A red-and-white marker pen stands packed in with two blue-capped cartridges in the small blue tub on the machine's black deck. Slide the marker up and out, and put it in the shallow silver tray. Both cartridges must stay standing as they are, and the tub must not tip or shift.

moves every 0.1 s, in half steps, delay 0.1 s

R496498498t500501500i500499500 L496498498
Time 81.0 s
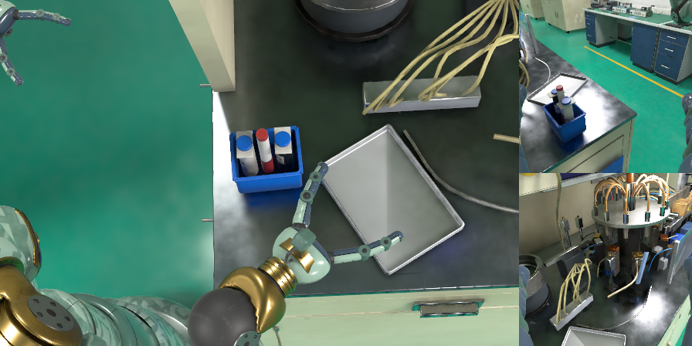C568 R512697317571511569570501428083t500451596i500549597e480748258 L414740387581507442442507419083t500550596i500451597e354785379

R496506505498498499500t500509500i500488500
R496518514497496501500t500512500
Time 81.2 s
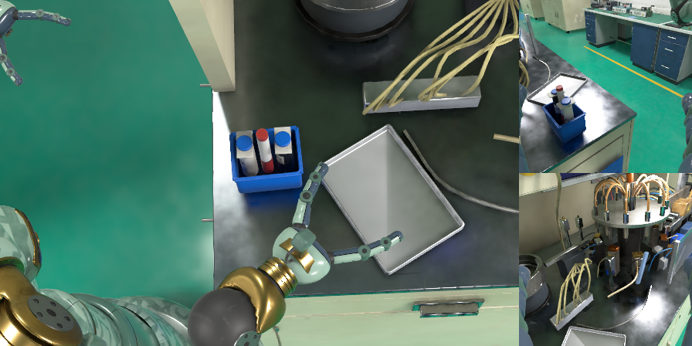C568 R512698317571511569570501428083t500452597i500548597e480748258 L414740387581507442442507419083t500550596i500451597e354785379

R492540527494490504500t500511499i500490499 L497500501
R486562540489484506500t500508499i500490499
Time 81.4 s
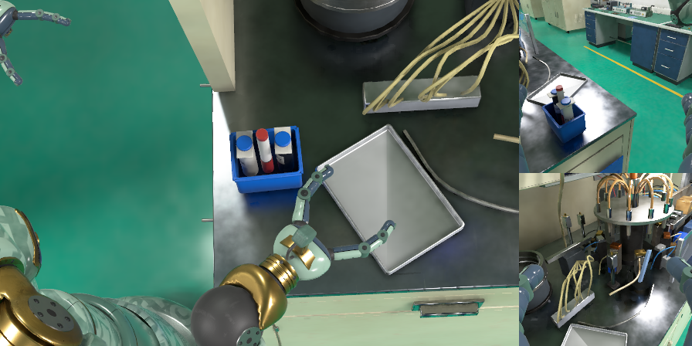C568 R512701320569513571571500430066t500461597i500538597e480749258 L414740387581507442442507419083t500550596i500451597e354785379

R478576547486480507500t500506500i500489500
R472584551484478506500t500505500i500488500
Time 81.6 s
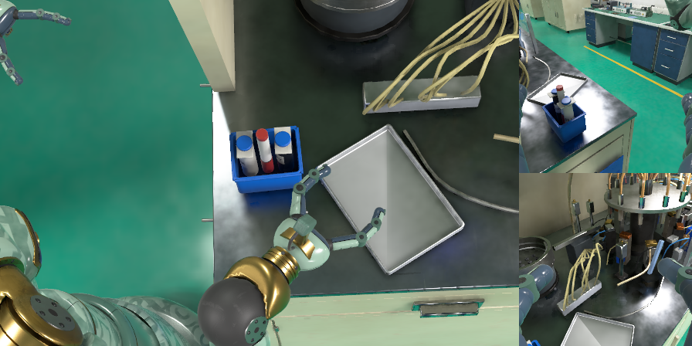C568 R511706323566516574575499434059t500464596i500535597e479753259 L414740387581507442442507419083t500550596i500451597e354785379

R468586551484478506500t500505500i500495500
R464584550486478507500t500506500i500495500
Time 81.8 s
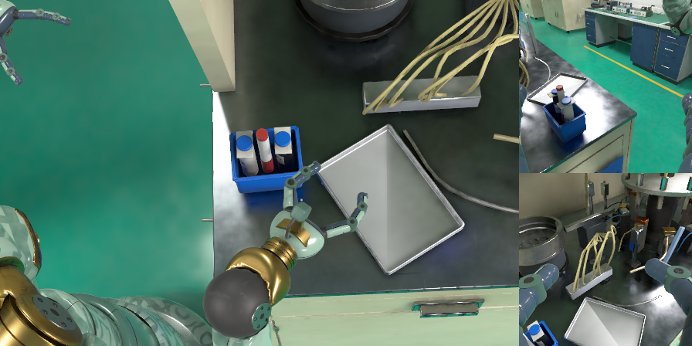C568 R508716329559522578580497440049t500468596i500527597e477757260 L414740387581507442442507419083t500550596i500451597e354785379

R460584548486478507500t500507500i500496500
R459584547486478507500t500500501i500493499
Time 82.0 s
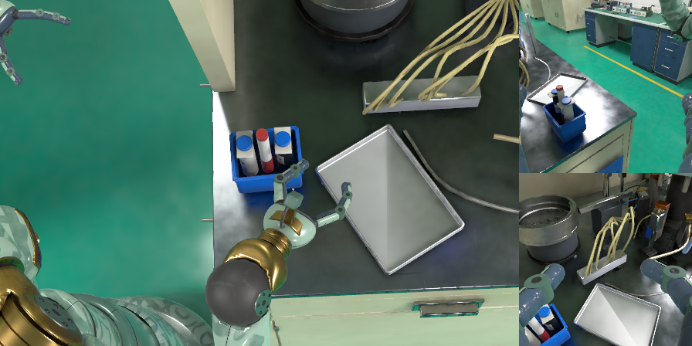C568 R503728336550530582586496449041t500472596i500524597e474761260 L414740387581507442442507419083t500550596i500451597e354785379

R458584544485480509500t500515497i500474491
R458584544483480508500t500507499i500491498e485526513
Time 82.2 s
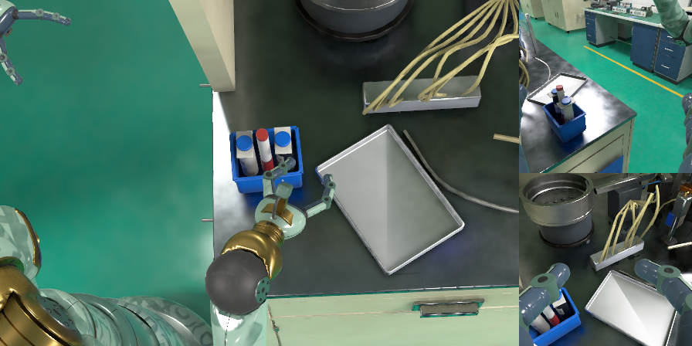C568 R499737341542535583590496456035t500474597i500520596e472765261 L414740387581507442442507419083t500550596i500451597e354785379

R457582546484478506500t500519494i500483493
R455582545486478507500t500495501i500514504
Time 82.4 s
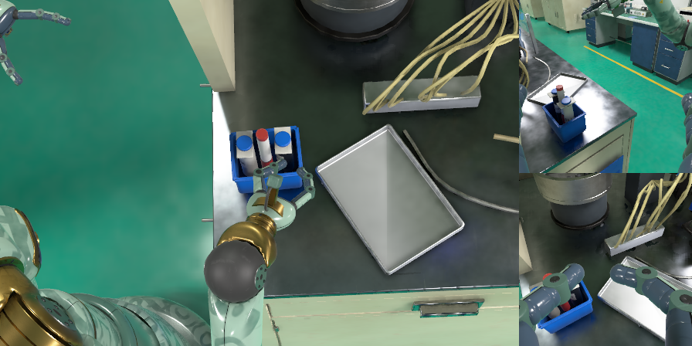C568 R494747347535542584593496464014t500483595i500508593e470768262 L414740387581507442442507419083t500550596i500451597e354785379

R455584545486478507500
R457582546484478506500
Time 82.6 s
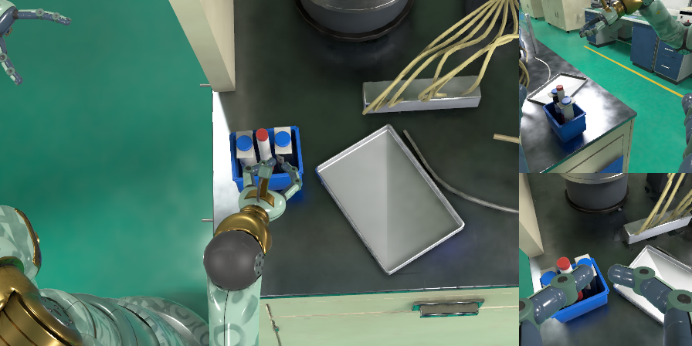C568 R491754351528546584595497470007t500488594i500506593e469770263 L414740387581507442442507419083t500550596i500451597e354785379

R459576545486480507500
R466568541489482506500
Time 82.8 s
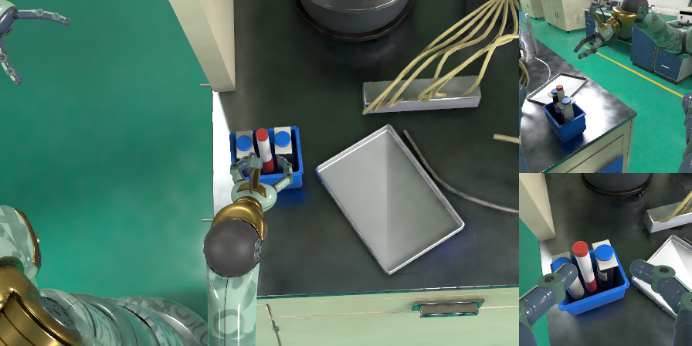C568 R485765357518553583598498480031t500478596i500520597e468772266 L414740387581507442442507419083t500550596i500451597e354785379

R476550533489486504500
R488532521492492503500
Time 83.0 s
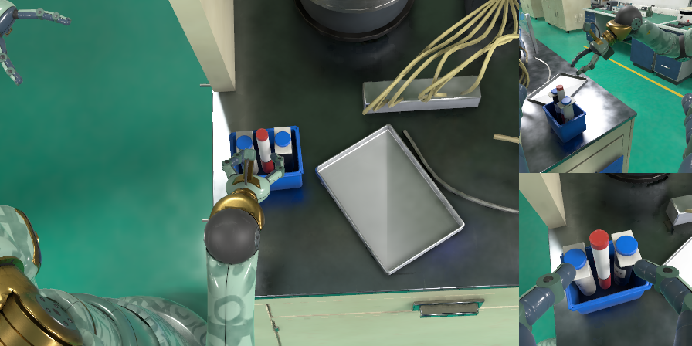C568 R482773362512556582599499486032t500478596i500521597e467775269 L414740387581507442442507419083t500550596i500451597e354785379

R495516511497496501500
hold
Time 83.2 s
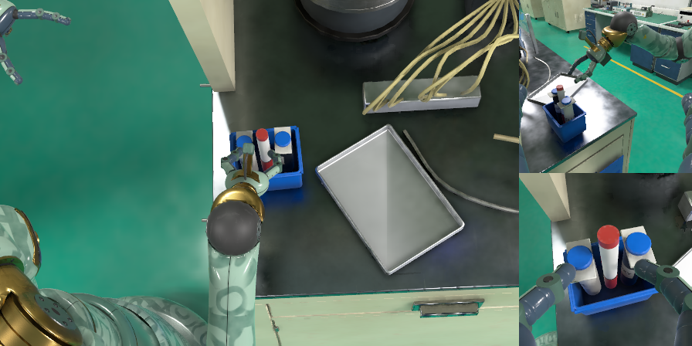C568 R481776364509559581599500489033t500478596i500521597e467775272 L414740387581507442442507419083t500550596i500451597e354785379

hold
hold
hold
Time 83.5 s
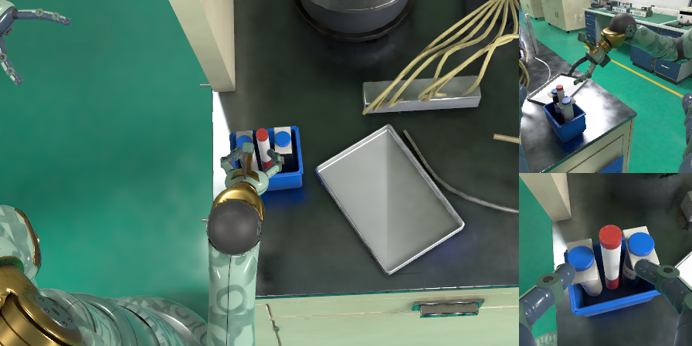C568 R481776364509558581599500489033t500478596i500521597e467776272 L414740387581507442442507419083t500550596i500451597e354785379

hold
R497496497e497504505
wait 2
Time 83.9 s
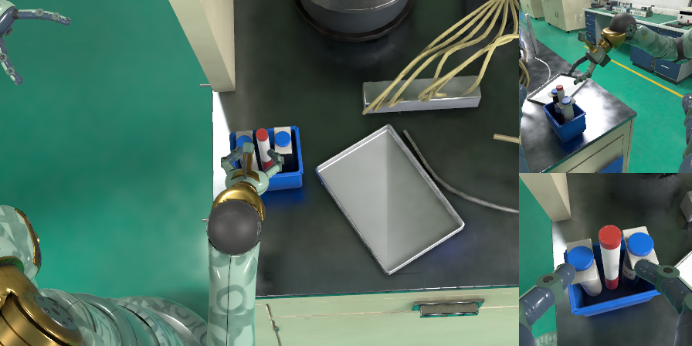C568 R481775364509558581599500489033t500478596i500521597e467776272 L414740387581507442442507419083t500550596i500451597e354785379

R498500499
R500506504
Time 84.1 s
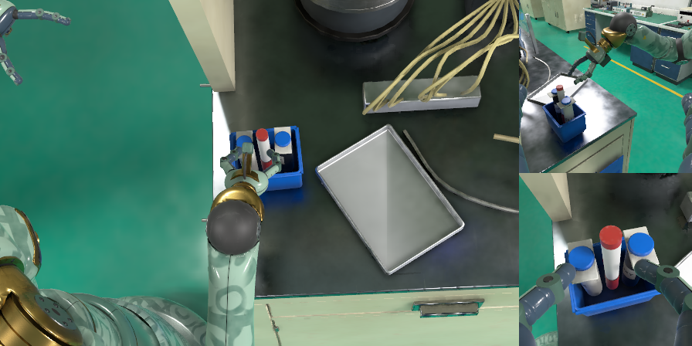C568 R481775364509558581599500489033t500478596i500521597e467776272 L414740387581507442442507419083t500550596i500451597e354785379

R504512511
R504520520499500502500
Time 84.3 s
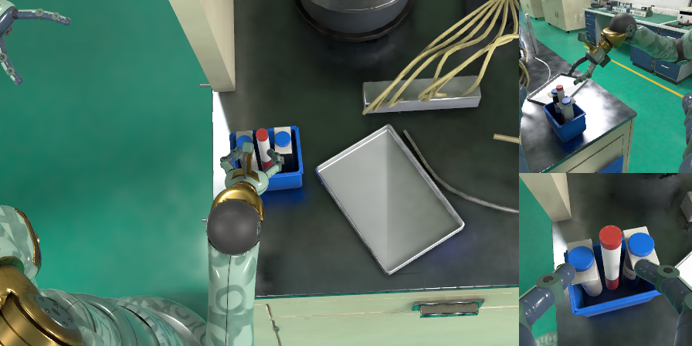C568 R481776364509558581599500489033t500478596i500521597e466777273 L414740387581507442442507419083t500550596i500451597e354785379

R505524527
R504522526
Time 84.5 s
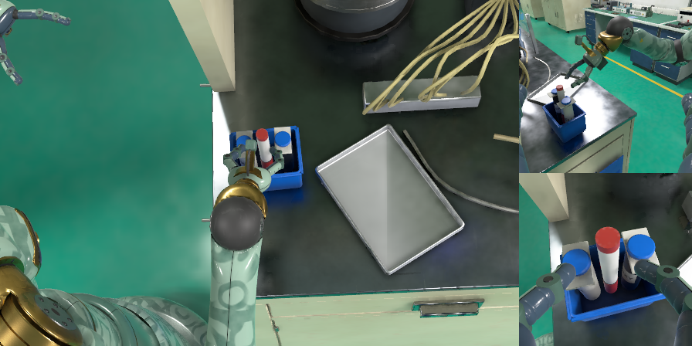C568 R481778366509559581599500489033t500478596i500521597e466777275 L414740387581507442442507419083t500550596i500451597e354785379

R502516521
R500510513
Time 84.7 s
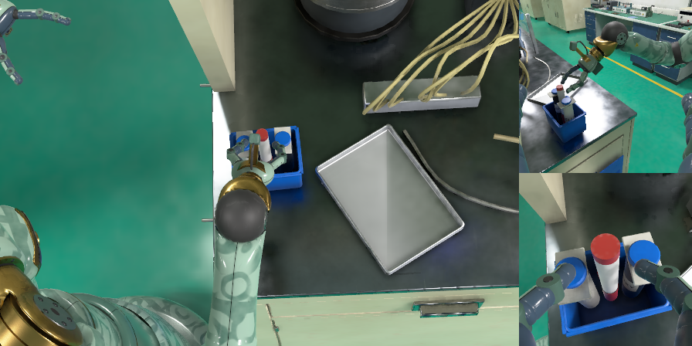C568 R482781370509559580599501489033t500478596i500521597e466778277 L414740387581507442442507419083t500550596i500451597e354785379

R500506509500498500500
hold
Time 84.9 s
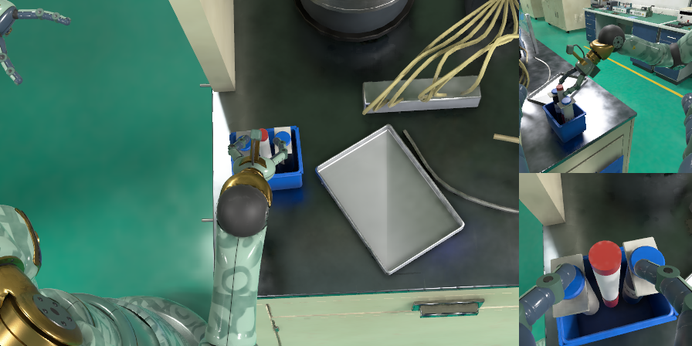C568 R482782371509559580599500489033t500478596i500521597e466779279 L414740387581507442442507419083t500550596i500451597e354785379

hold
hold
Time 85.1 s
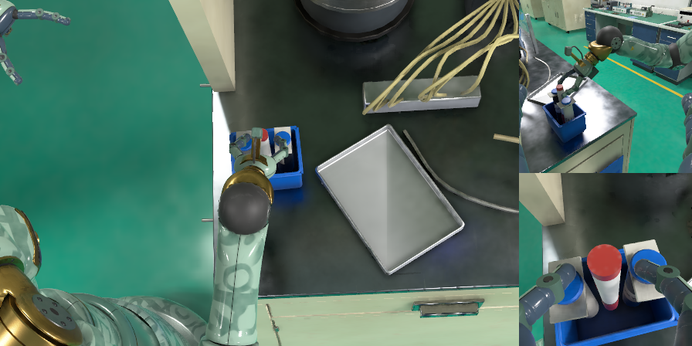C568 R483783372508559580599500490033t500478596i500521597e466779279 L414740387581507442442507419083t500550596i500451597e354785379

Rt500505500i500495500
hold
Rt500505500i500495500
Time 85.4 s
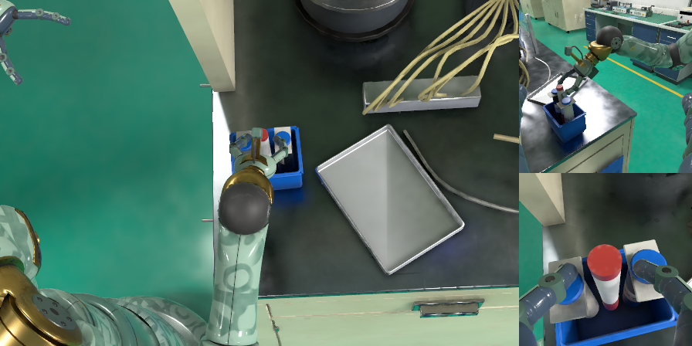C568 R483783372508559580599501490028t500480596i500519597e466779279 L414740387581507442442507419083t500550596i500451597e354785379

Rt500505500i500495500
Rt500505500i500495500
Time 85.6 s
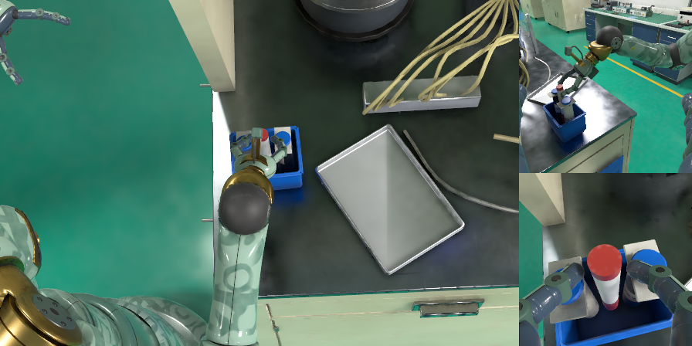C568 R483783372508559580599501490024t500482596i500517597e466779279 L414740387581507442442507419083t500550596i500451597e354785379

Rt500505500i500495500
Rt500505500i500495500
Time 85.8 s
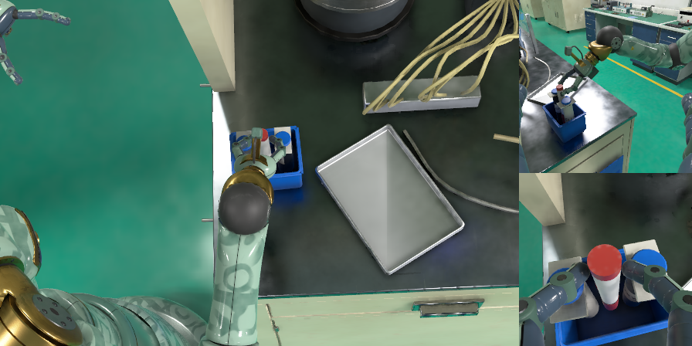C568 R483783372508559580599501490016t500486596i500514597e466779279 L414740387581507442442507419083t500550596i500451597e354785379

Rt500502500i500498500
Rt500504498i500492497
Rt500509496i500485493
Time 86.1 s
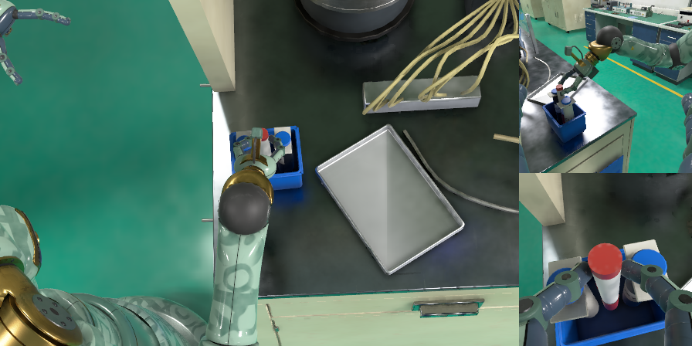C568 R483783372508559580599501490014t500488597i500513597e466779279 L414740387581507442442507419083t500550596i500451597e354785379

Rt500512494i500481490
Ri500482492
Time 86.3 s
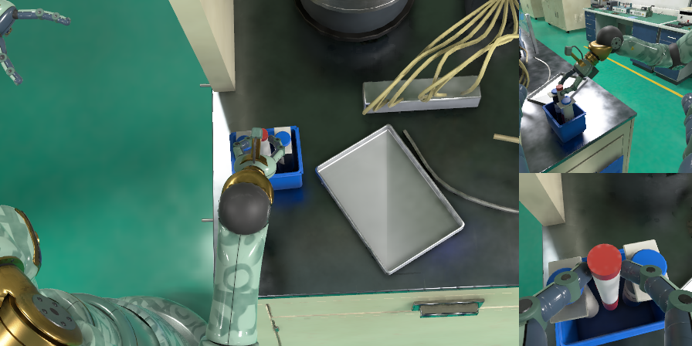C568 R483783372508559580599501490012t500488596i500512597e466779279 L414740387581507442442507419083t500550596i500451597e354785379

Rt500512495
hold
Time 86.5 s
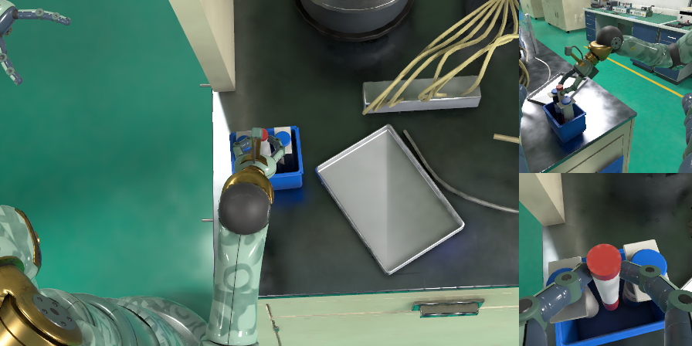C568 R483783372508559580599501490011t500489596i500511596e466779279 L414740387581507442442507419083t500550596i500451597e354785379

Ri500482492
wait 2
R499490497
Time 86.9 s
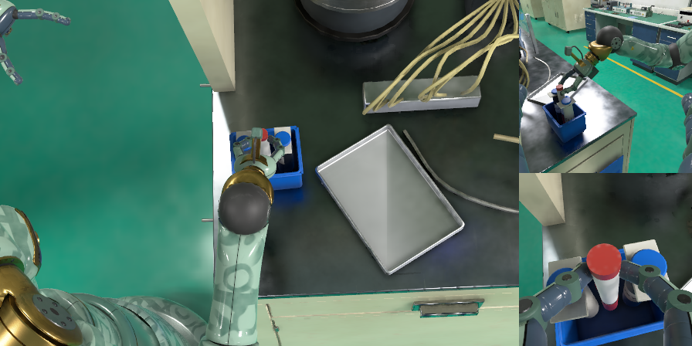C568 R483783372508559580599501490011t500489596i500511596e466779279 L414740387581507442442507419083t500550596i500451597e354785379

R499476497
R498458499
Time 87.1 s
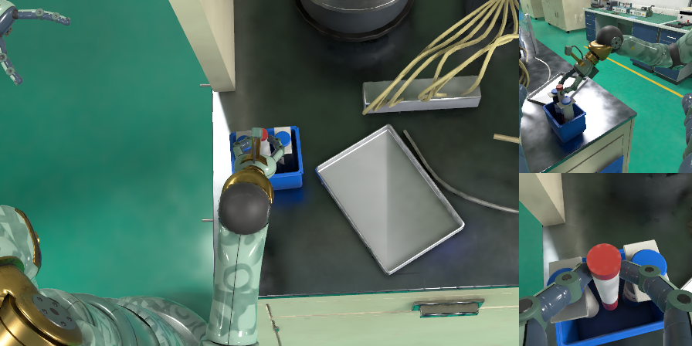C568 R483783372508559580599501490011t500489596i500511596e466779279 L414740387581507442442507419083t500550596i500451597e354785379

R498442499
R498426499
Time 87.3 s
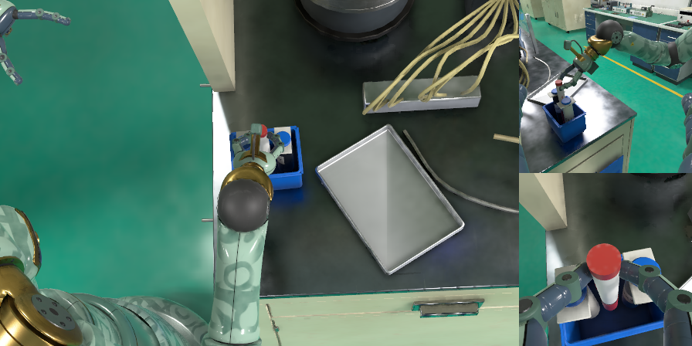C568 R483778372508559580599501490011t500489596i500511596e468777280 L414740387581507442442507419083t500550596i500451597e354785379

R499418497e527478532
R499416497e525474536
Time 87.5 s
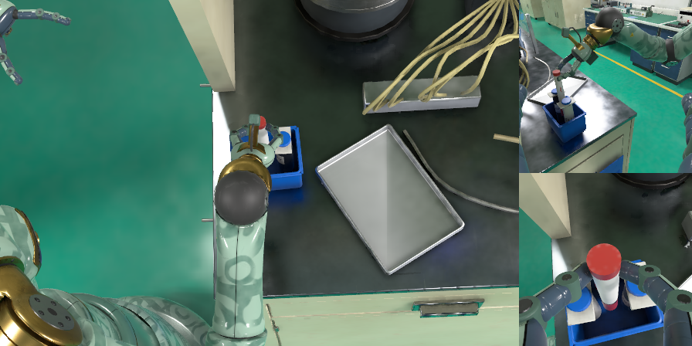C568 R483773372508559580599500490011t500489596i500511596e471775283 L414740387581507442442507419083t500550596i500451597e354785379

R496422498
R496440498
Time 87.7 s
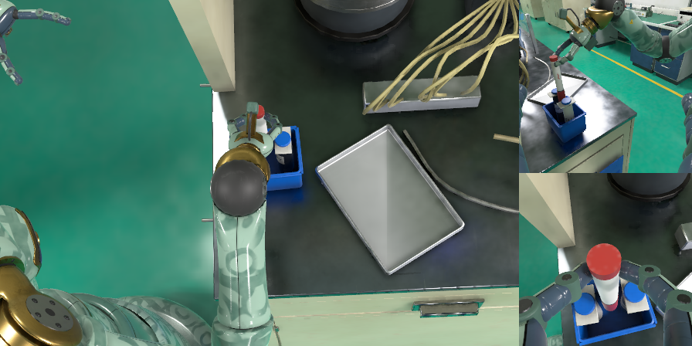C568 R483761372508559580599500490011t500489596i500511596e473772286 L414740387581507442442507419083t500550596i500451597e354785379

R499462497
R499480497
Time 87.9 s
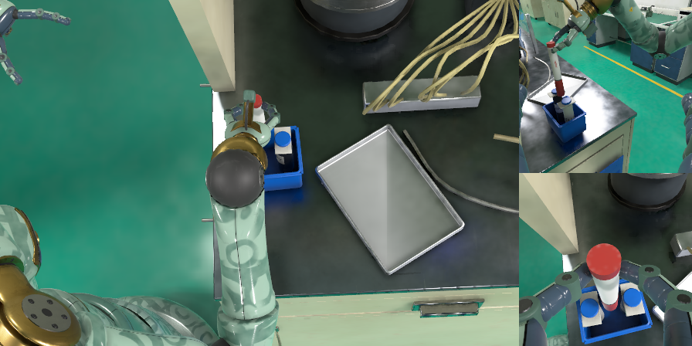C568 R483756372508559580599500490011t500489596i500511596e476769289 L414740387581507442442507419083t500550596i500451597e354785379

hold
hold
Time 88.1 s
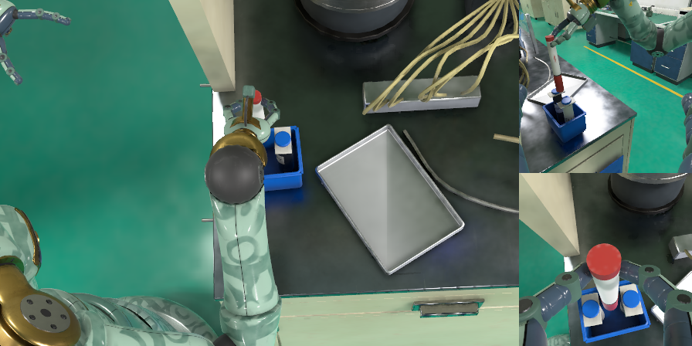C568 R483752372508559580599500490011t500489596i500511596e477768290 L414740387581507442442507419083t500550596i500451597e354785379

hold
hold
R502498496500504504500
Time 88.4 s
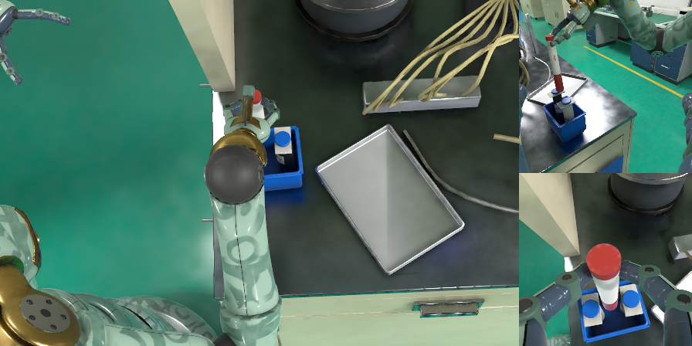C568 R483752372508559580599500490011t500489596i500511596e477768290 L414740387581507442442507419083t500550596i500451597e354785379

R508498493500508509500
R516498490502512519500
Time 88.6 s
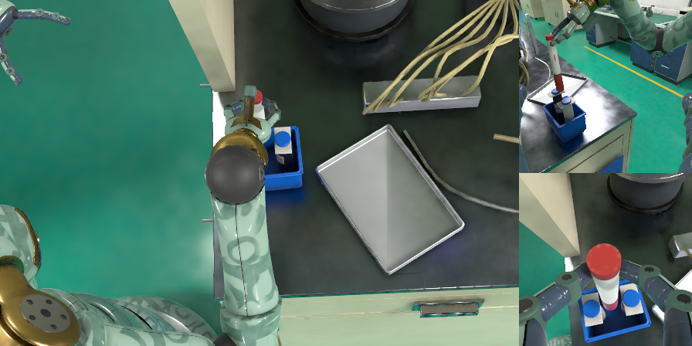C568 R483752372508559580599503488011t500489596i500511596e477768290 L414740387581507442442507419083t500550596i500451597e354785379

R522498486502518525500
R527498484502520529500
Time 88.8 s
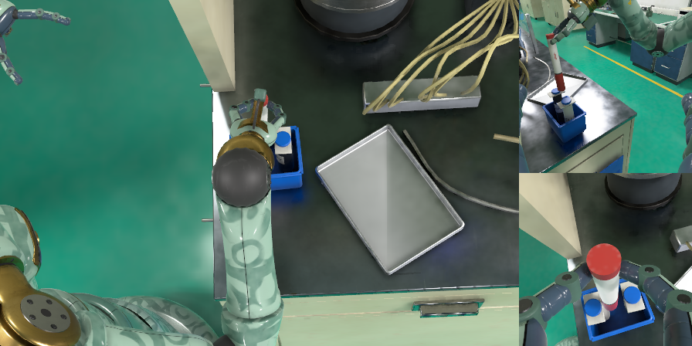C568 R485752371508559580598511483011t500489596i500511596e477768289 L414740387581507442442507419083t500550596i500451597e354785379

R528500482501520531500
R528504482501522531500
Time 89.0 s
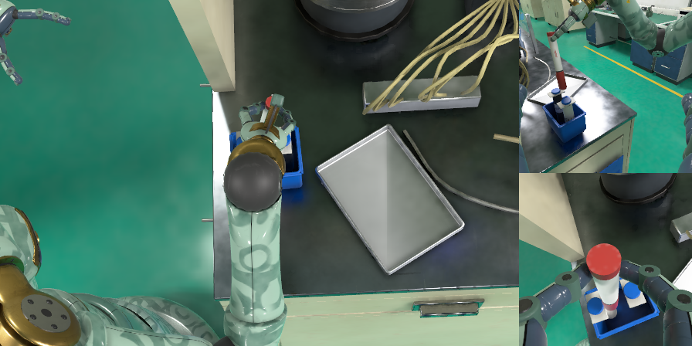C568 R489752369507559580594522475011t500489596i500511596e476769289 L414740387581507442442507419083t500550596i500451597e354785379

R526506481501522531500
R527506484501522531500e494508504
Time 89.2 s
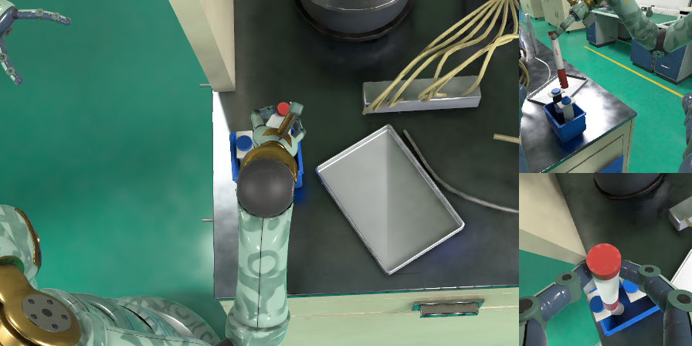C568 R491753368507560580590531470011t500489596i500511596e476769288 L414740387581507442442507419083t500550596i500451597e354785379

R527506484499522530500
R525510483499522530500
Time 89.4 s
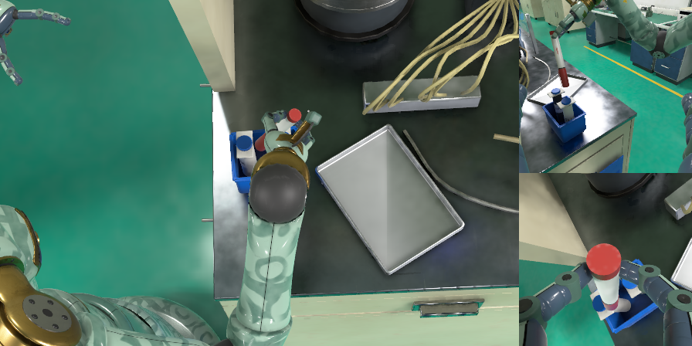C568 R495754365506560580581544461011t500489596i500511596e476770288 L414740387581507442442507419083t500550596i500451597e354785379

R525512483500522529500
R525512485500522529500
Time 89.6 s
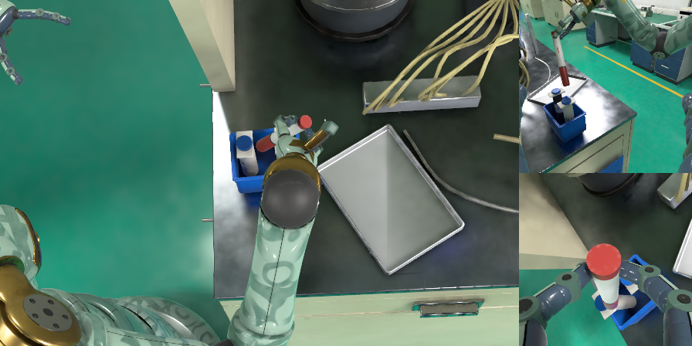C568 R498755364505561579572552454011t500489596i500511596e475770287 L414740387581507442442507419083t500550596i500451597e354785379

R525512485499524530500
R525514485499524530500
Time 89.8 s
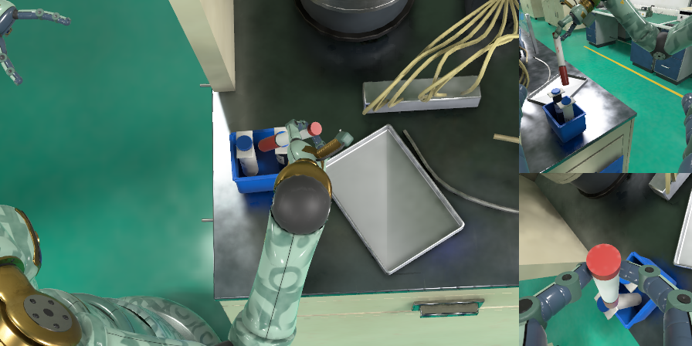C568 R501757362505562578561560449011t500489596i500511596e475771287 L414740387581507442442507419083t500550596i500451597e354785379

R523514484499522530500
R523516484499522530500
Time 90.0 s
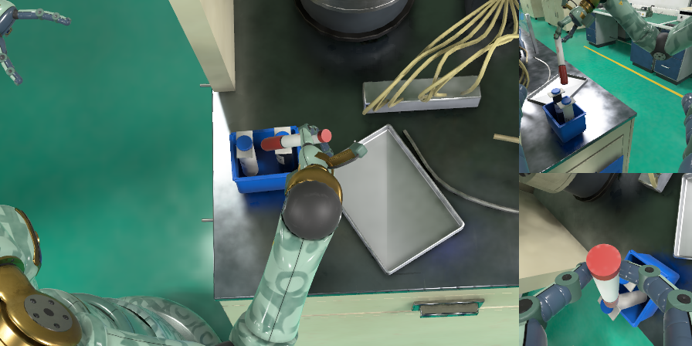C568 R503758361505562578552565444011t500489596i500511596e474771287 L414740387581507442442507419083t500550596i500451597e354785379

R522518486497524530500
R521518488497524530500
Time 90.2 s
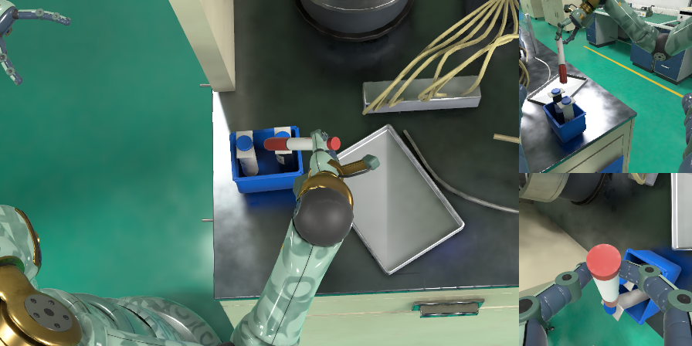C568 R506760359504564577536571439011t500489596i500511596e474772287 L414740387581507442442507419083t500550596i500451597e354785379

R521518488497524530500e496506509
R520520485497524530500e495506511
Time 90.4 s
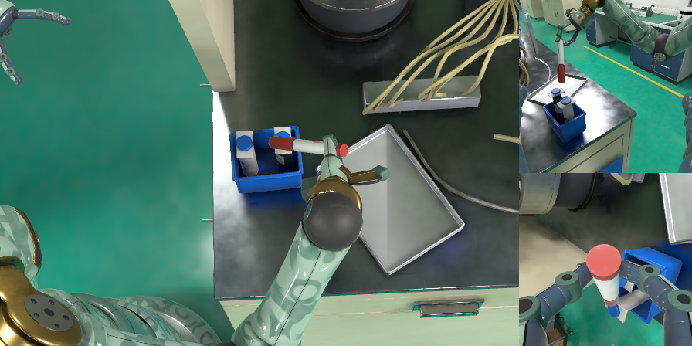C568 R509763358504565576522574436011t500489596i500511596e474772287 L414740387581507442442507419083t500550596i500451597e354785379

R520520485498524528500
R519520487498524528500
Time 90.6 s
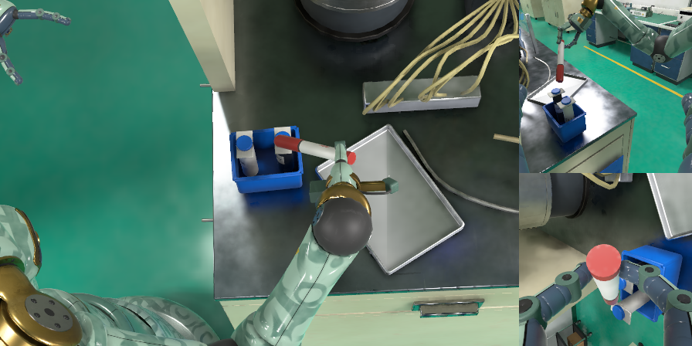C568 R511765356503566575507575434011t500489596i500511596e473773288 L414740387581507442442507419083t500550596i500451597e354785379

R518522489497524530500
R517522488496524529500
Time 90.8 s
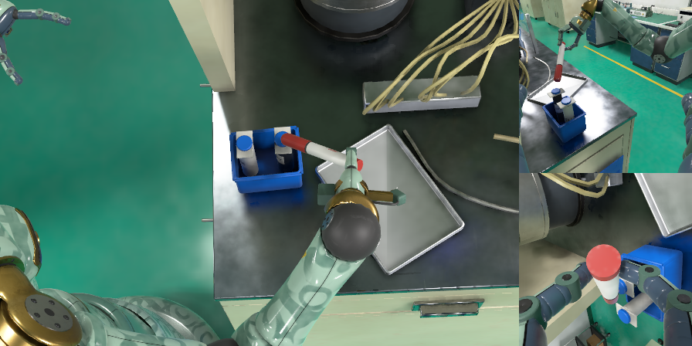C568 R514767355503567574493574434011t500489596i500511596e473773288 L414740387581507442442507419083t500550596i500451597e354785379

R517522488496524529500
R517524488496524527500
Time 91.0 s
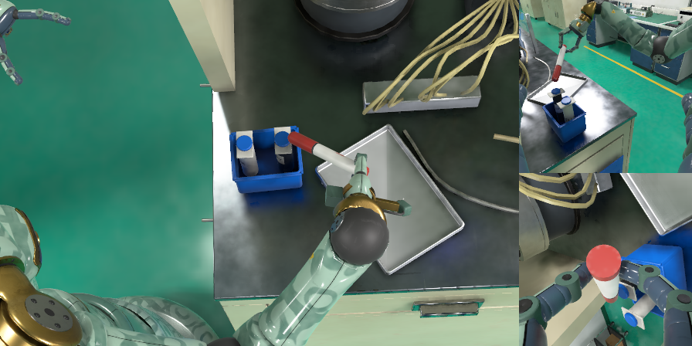C568 R516770354502568573479572434011t500489596i500511596e473773288 L414740387581507442442507419083t500550596i500451597e354785379

R516524490496526527500
R516524490496526529500
